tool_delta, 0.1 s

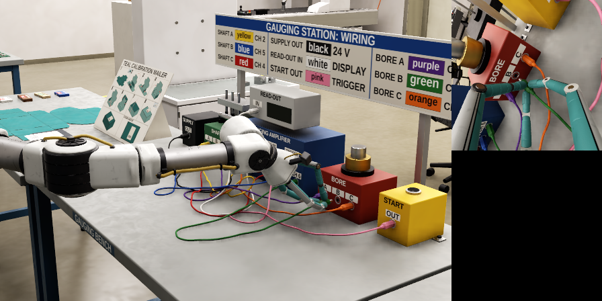R 223 547 1429, 66 64 39, -55 77 -33, 7, tips 0 -7 198, 9 5 199, -12 6 198. Base. Camera 1447, 0 28 96, 100 1 0

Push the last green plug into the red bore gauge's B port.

R498491514501501500507t500502500i472495488m528494489 B500500500
